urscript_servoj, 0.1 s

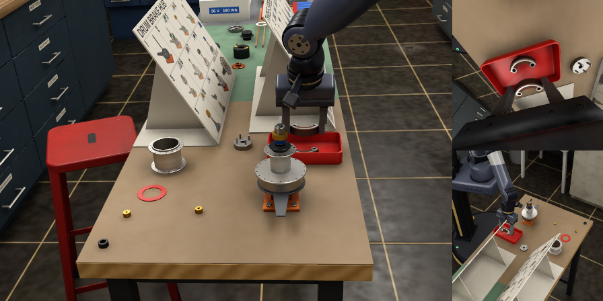R joints 51 44 86 -19 42 -108, 338 -421 56, -8 -25 -96, 94 -33 1, 59. Torso joints 518. Camera 681 545 573, -16 -86 -48, -97 22 -7
servoj([0.8909, 0.7766, 1.5068, -0.3345, 0.7328, -1.8842])
rq_move(119)
set_torso([0.518])

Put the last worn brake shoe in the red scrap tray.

servoj([0.8857, 0.8112, 1.5156, -0.3519, 0.6942, -1.8572])
rq_move(142)
